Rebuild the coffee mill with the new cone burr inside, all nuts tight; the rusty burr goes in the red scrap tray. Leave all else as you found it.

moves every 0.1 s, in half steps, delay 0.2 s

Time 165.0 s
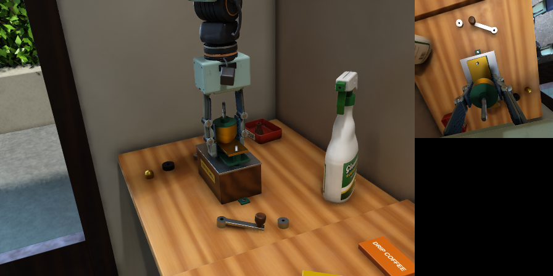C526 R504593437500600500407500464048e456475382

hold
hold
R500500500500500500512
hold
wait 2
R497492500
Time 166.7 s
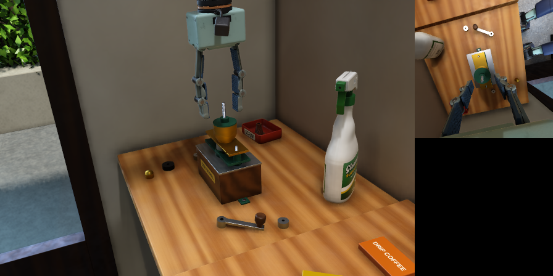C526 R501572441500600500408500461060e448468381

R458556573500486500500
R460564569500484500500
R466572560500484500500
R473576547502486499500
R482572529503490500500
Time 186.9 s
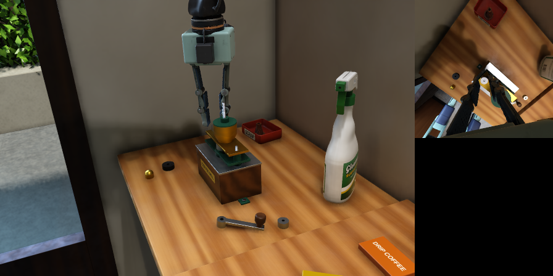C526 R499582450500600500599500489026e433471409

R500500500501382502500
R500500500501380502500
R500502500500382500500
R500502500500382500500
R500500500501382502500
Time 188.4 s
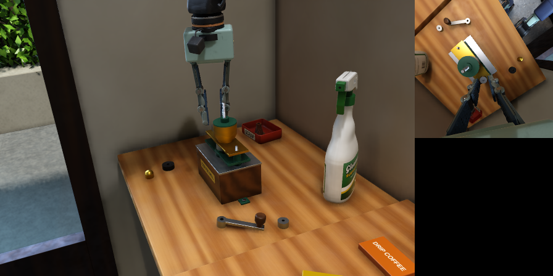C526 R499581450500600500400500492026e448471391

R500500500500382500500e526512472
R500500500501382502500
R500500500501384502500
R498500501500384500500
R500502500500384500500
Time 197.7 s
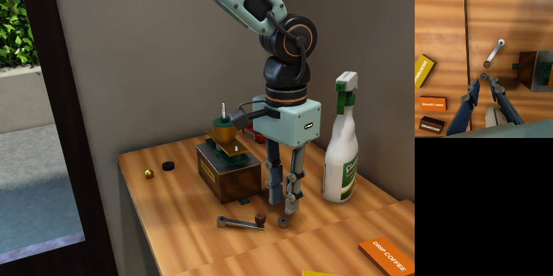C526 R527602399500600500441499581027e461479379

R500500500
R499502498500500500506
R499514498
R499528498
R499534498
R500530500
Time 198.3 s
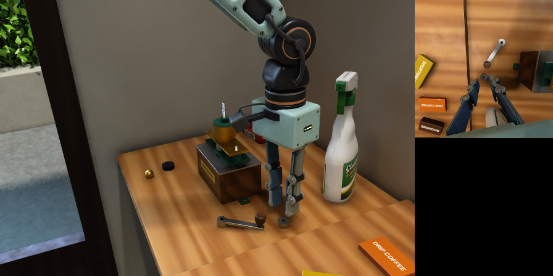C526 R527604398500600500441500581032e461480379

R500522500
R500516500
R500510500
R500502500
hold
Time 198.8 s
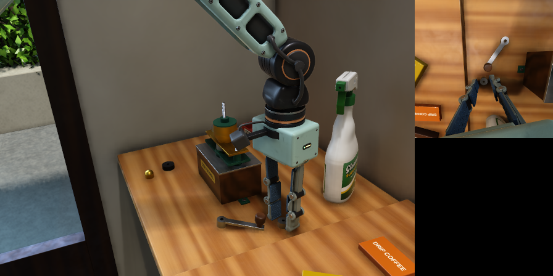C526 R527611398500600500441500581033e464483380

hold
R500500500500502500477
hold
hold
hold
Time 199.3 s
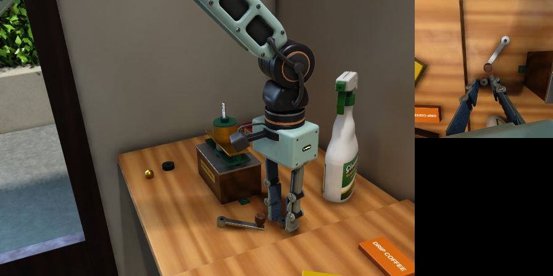C526 R527611398500600500442500582027e464483380

hold
hold
R500496500500498500500
R500474500500488500500
R500448503500474500500
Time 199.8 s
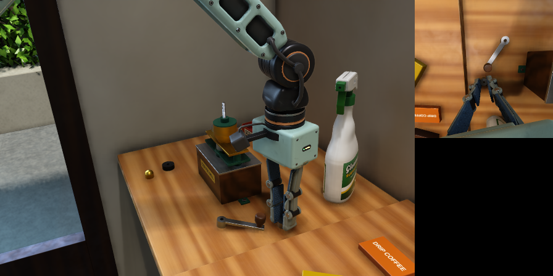C526 R527611398500600500442500581018e464483380

R498432504500438500500
R497426505501404502500
R493426508501388502500
R490426513501384502500
R488428520500384500500
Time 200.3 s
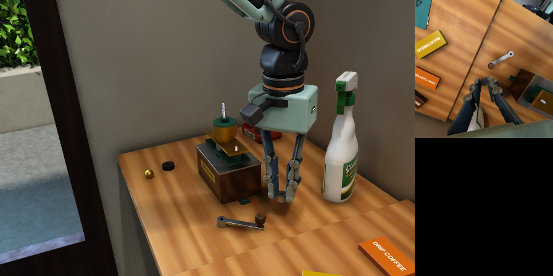C526 R527595399500600501407500538018e459477375

R486428524500382500500
R481434528501384502500
R477438533501384502500
R472440539501382502500
R467448546500382500500
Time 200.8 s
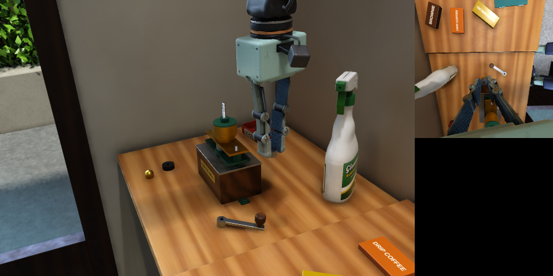C526 R522576405500600500425500434018e453470367

R464462551500384500500
R460478556501384502500
R462508552501384502500
R466536544501390502500e529522485
R478558530501418502500e545536473
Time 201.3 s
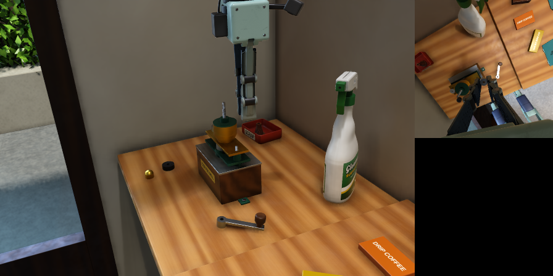C526 R513565419500600500527500404018e449467365

R491568515503450500500e551546468
R498556504503478500500e542540472
R498536501e530530479
R500516500
R500506500
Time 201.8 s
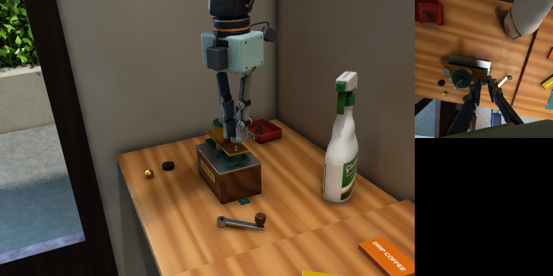C526 R509580424500600500573500431018e460477359

R500500500
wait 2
R500500500
R500502500
R500506500
R500510500
R500510500
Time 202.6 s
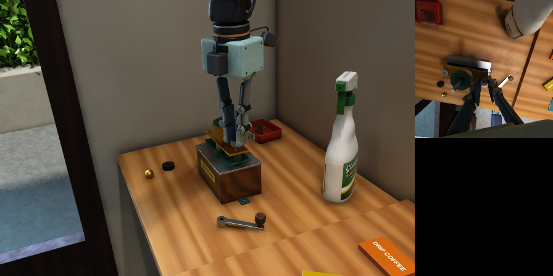C526 R509582424500600500572500431018e462479358

R499510498
R499510498
R500510500
hold
R500500500
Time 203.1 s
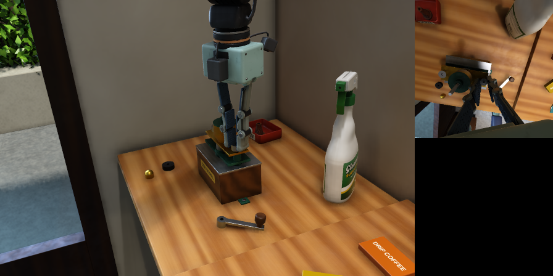C526 R509584424500600500572500431019e462479358

hold
hold
hold
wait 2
R499500498500526503500
R499500498500556503500
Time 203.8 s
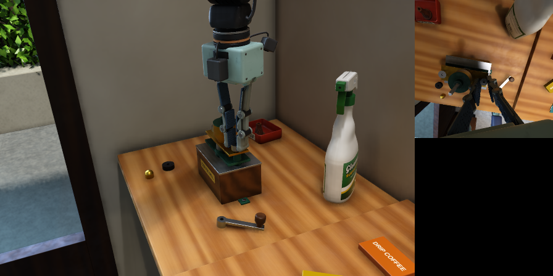C526 R509584424500600500572500431018e462479358

R499500498498584501500
R499500498498604501500
R499500498498614501500
R499500498498618501500
R499500498497620500500
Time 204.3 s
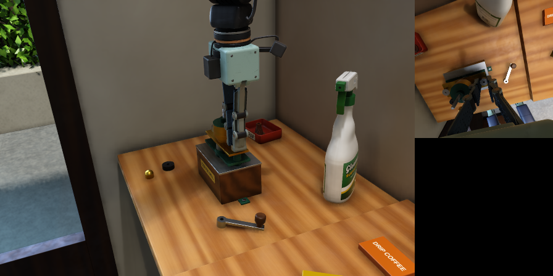C526 R509584424500600501522501402018e459476363

R499500498497618500500
R499500498498618501500
R499500498497616502500
R499500498497618502500
R499500498496616501500
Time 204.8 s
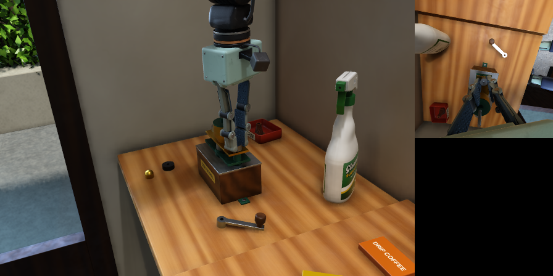C526 R509584425500600501422501437018e453471371

R499500498496616501500
R499500498497620502500e488496524
R499500498498620501500
R499500498498618501500
R499500498498616501500
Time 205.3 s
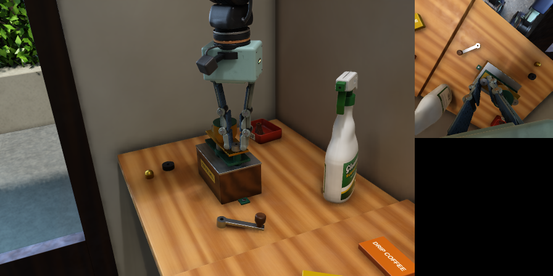C526 R509584425500600501410500543018e449469379

R500500500498616501500
R500500500498616501500
R500500500498618501500
R499500498498618501500
R500500500497618500500
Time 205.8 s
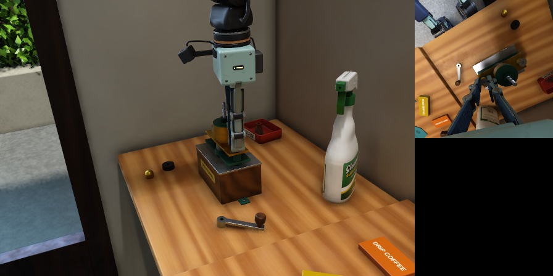C526 R509584425500600501497499600018e445468386

R500500500496618501500
R500500500497618500500
R500500500497618500500
R500500500497618500500e489502521
R500500500497618500500
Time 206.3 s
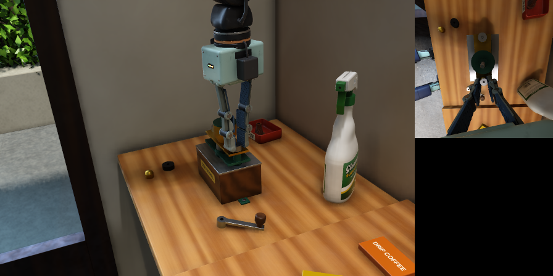C526 R509584425500600501588500547018e441468394

R500500500497612500500
R500500500497594500500
R500500500499570498500
R500500500499538498500
hold
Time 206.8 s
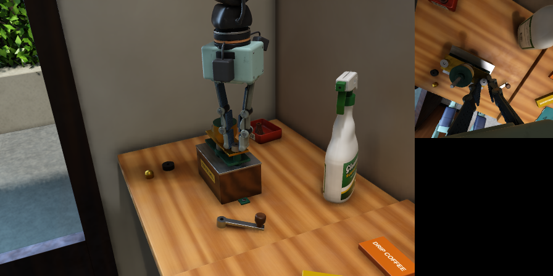C526 R509584425499600500585501447018e438469400

hold
R500500500500500500510
R500500500500500500508
hold
hold
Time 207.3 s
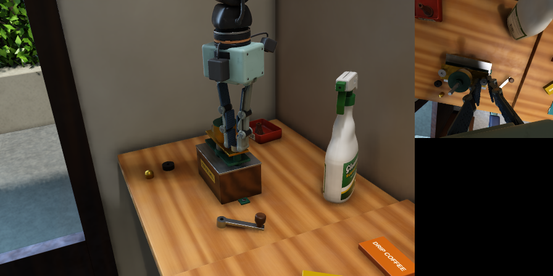C526 R509584425499600500575501434019e438469401

R500500500499496498500
R499496498500474500500
R499492498500448500500
R502488496500418500500
R502486499501394502500
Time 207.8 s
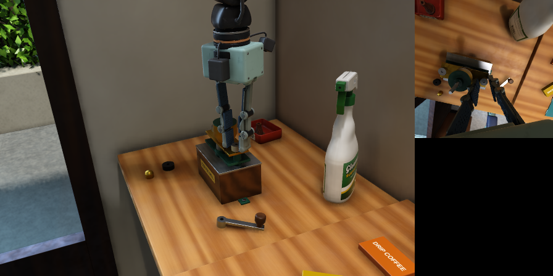C526 R508584425500600500580500440027e438469401

R502490499501384502500
R502498499501382502500
R500500500501382502500
R500500500500382500500
R500500500502384499500
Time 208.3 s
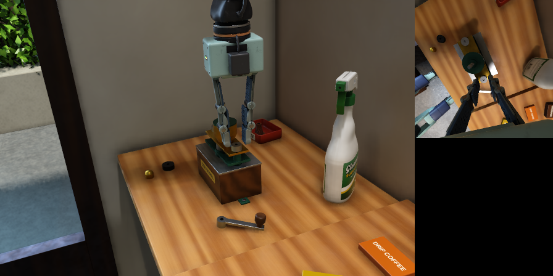C526 R509582424500600500595500530027e440467394

R500502500501380502500
R500500500501382502500
R500500500501384502500
R499500498501382502500
R500502500500382500500
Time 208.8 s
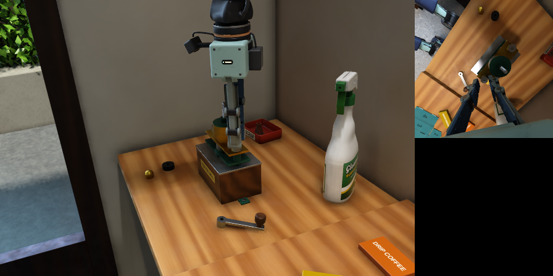C526 R509582424500600500515500599027e443467387

R500500500500384500500
R500500500501384502500
R500500500501382502500
R500500500502380499500e518506468
R500500500502382499500
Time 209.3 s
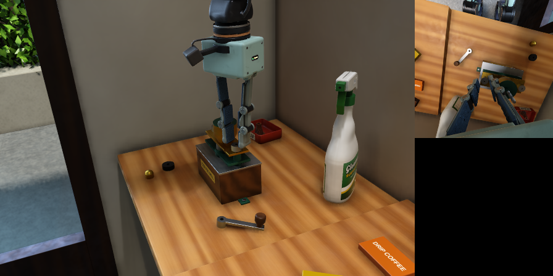C526 R509582424500600500418500557027e447468381

R502500499501382502500
R500500500501382502500
R500500500500384500500
R500500500500382500500
R500502500500380500500
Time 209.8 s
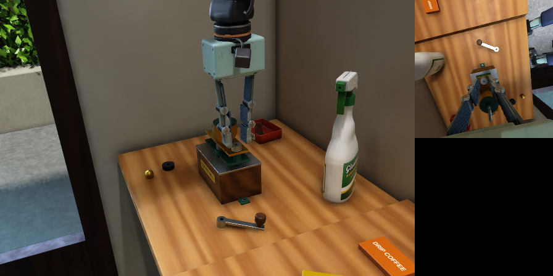C526 R509582424500600500413500451027e452470373

R500500500503382500500
R498502501501384502500
R500506500500382500500
R500512503500386500500
R500514503503406500500
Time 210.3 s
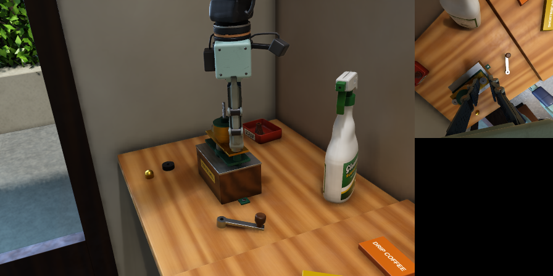C526 R509582424500600500505500400027e457473365

R500512503503432500500
R500506500500464500500
hold
R500500500500498500500
hold
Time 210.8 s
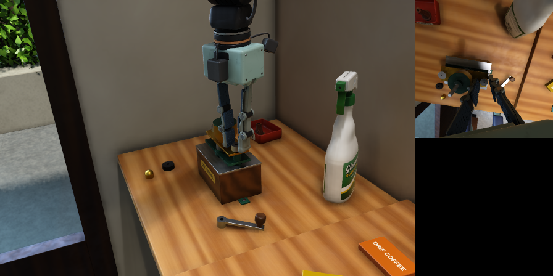C526 R509584424500600500572500431027e461478360

hold
R500500500500502500483
hold
hold
hold
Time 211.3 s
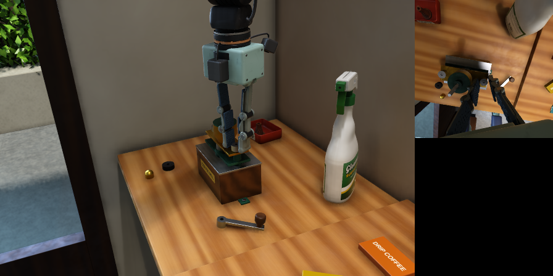C526 R509584424500600500572500431025e462478360

hold
hold
R500500500500504500500
R500500500500524500500
R500500500500552500500
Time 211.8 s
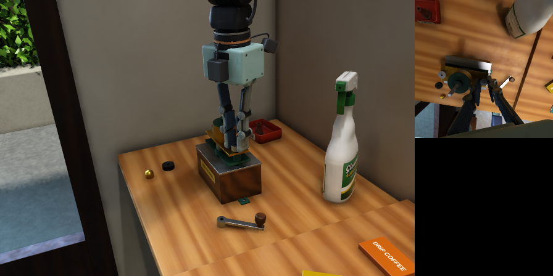C526 R509584424500600500572500431018e461478360

R500500500500584500500e488488517
R500500500498606501500
R500500500498616501500
R500500500497618500500
R500500500497618500500
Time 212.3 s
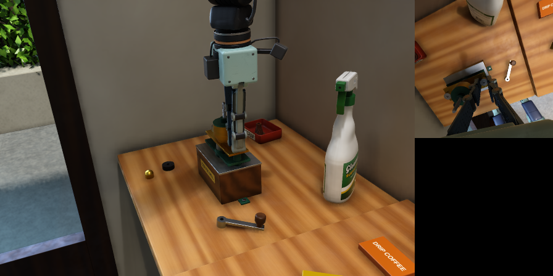C526 R509584424499600501511501401018e459475364

R500500500497618500500
R500500500497618500500
R500500500498618501500
R500498500498616501500
R500498500498618501500
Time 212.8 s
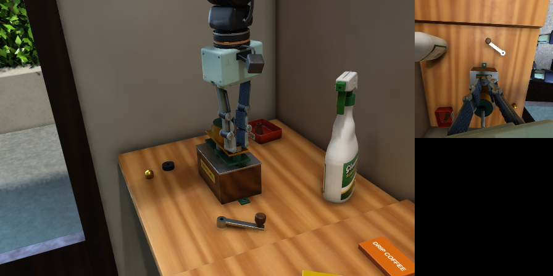C526 R509584425500600501415501447018e453471373

R500498500498618501500
R500498500498618501500
R500498500498616501500
R500498500498618501500
R500498500498618501500
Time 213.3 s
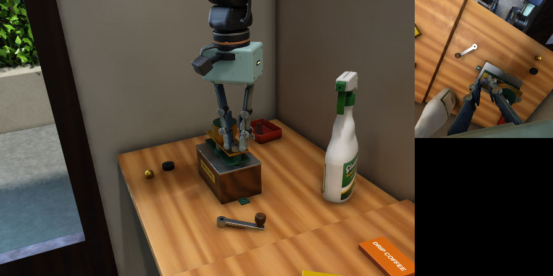C526 R509585425500600501415500552018e448468381

R500498500498618501500
R500498500497618500500e490498520
R500498500497618500500
R500498500499618498500
R500498500499616498500
